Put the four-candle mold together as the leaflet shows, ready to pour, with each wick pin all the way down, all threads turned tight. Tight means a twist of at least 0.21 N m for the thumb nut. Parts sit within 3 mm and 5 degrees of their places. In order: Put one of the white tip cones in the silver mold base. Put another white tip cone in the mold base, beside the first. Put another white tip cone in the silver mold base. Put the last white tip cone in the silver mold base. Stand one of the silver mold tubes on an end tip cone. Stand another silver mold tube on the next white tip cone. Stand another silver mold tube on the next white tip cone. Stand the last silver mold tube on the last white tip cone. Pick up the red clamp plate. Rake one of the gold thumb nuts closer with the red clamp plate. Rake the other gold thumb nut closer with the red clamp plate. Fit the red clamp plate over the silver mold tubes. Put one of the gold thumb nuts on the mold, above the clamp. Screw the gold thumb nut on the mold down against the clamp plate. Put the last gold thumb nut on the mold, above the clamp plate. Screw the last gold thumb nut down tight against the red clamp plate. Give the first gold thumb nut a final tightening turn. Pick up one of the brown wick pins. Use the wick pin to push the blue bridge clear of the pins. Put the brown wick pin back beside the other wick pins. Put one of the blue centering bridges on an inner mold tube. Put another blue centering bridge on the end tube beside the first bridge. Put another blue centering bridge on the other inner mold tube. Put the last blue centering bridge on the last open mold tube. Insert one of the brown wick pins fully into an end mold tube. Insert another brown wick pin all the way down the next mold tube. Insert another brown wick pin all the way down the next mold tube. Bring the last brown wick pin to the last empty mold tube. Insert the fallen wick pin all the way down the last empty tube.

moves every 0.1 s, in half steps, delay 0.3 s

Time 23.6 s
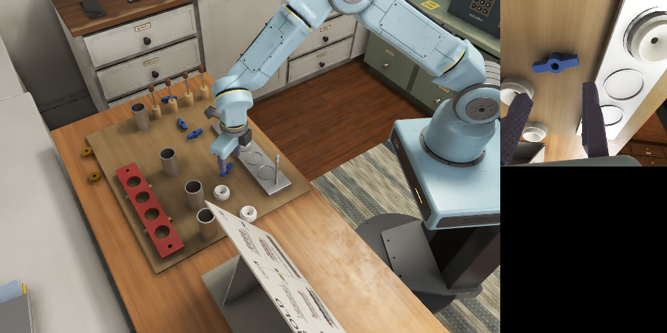C550 R487699421499600499550501587052e549598451

R480516457501474498500
R489522476500486500500
R495516490
hold
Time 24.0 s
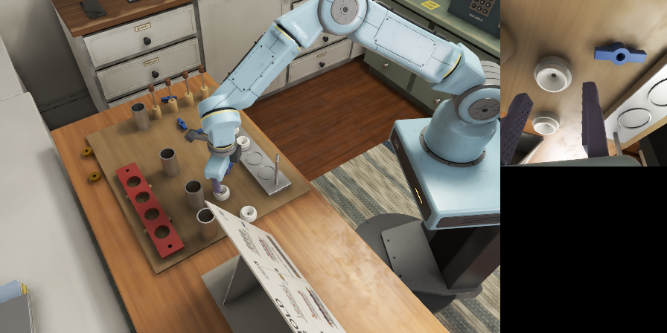C550 R481700407500600500525500597052e543605443

hold
hold
hold
R502510501
R503522502
